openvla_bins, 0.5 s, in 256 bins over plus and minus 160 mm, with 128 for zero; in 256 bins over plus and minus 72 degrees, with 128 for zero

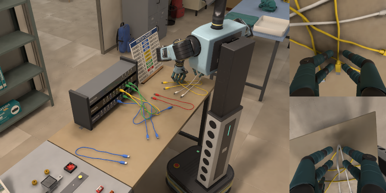R 418 -171 2203, 0 81 59, 65 45 -62, 21, tips 19 -18 131, 19 19 131, -19 19 131, -19 -19 131. L 255 -120 2199, 0 81 58, -83 32 -45, 19, tips 18 18 131, 19 -17 130, -19 -17 131, -19 18 130. Base. Camera 1219, 0 -81 -59

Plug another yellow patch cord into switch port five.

128 129 129 128 128 128 45 128 126 129 128 129 129 128 129 129 128 127 129 128 129 129 128 128 128 51 128 128 128 128 128 128 128 128 128 128 128 128 128 128 128
